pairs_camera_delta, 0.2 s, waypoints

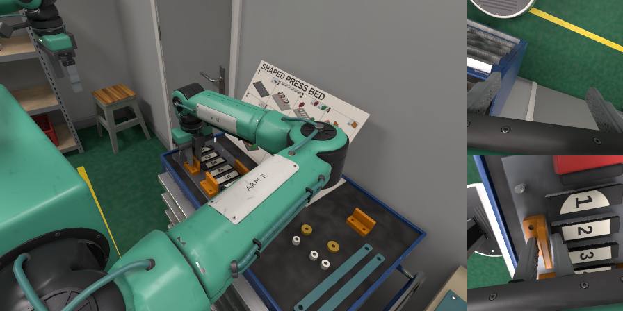R -123 13 819, -4 77 64, 81 -34 47, 18. L -443 -201 700, -5 77 64, -73 -47 50, 110. Base. Camera 593, 5 -76 -64

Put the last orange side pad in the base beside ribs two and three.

R: position x=+3 y=-12 z=-10 rotation rx=-0.1 ry=+0.8 rz=+0.6 | L: position x=+0 y=+0 z=+0 rotation rx=+0.1 ry=+0.0 rz=+0.0 | base forward=+0 left=+0 turn_left=+0.0
